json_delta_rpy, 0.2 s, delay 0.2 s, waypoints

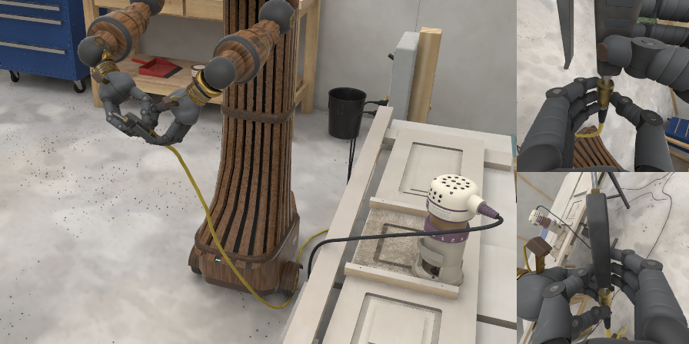R 771 10 1033, 42 73 -54, 48 -68 -55, 17, tips 0 -19 144, 23 16 146, 0 16 146, -23 16 146. L 712 19 983, 20 -67 -71, -43 -71 55, 13, tips 0 18 144, 23 -12 146, 0 -13 146, -23 -10 146. Camera 1917 706 1611, -84 -29 -47, -34 94 3

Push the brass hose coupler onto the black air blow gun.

{"right": {"position": {"x": -2.6, "y": 1.1, "z": 1.4}, "rotation": {"roll": -0.6, "pitch": -0.7, "yaw": 1.0}, "grip": 0.02, "thumb": {"thumb_x": 0.0, "thumb_y": 34.3, "thumb_z": -20.5}, "index": {"index_x": 0.0, "index_y": -20.9, "index_z": -9.0}, "middle": {"middle_x": 0.0, "middle_y": -19.5, "middle_z": -8.2}, "ring": {"ring_x": 0.0, "ring_y": -19.8, "ring_z": -8.0}}, "left": {"position": {"x": -1.2, "y": -0.5, "z": 1.0}, "rotation": {"roll": -1.0, "pitch": -0.4, "yaw": 1.0}, "grip": 0.00, "thumb": {"thumb_x": 0.0, "thumb_y": -32.3, "thumb_z": -18.6}, "index": {"index_x": 0.0, "index_y": 14.2, "index_z": -6.1}, "middle": {"middle_x": 0.0, "middle_y": 16.7, "middle_z": -7.1}, "ring": {"ring_x": 0.0, "ring_y": 19.0, "ring_z": -10.0}}}
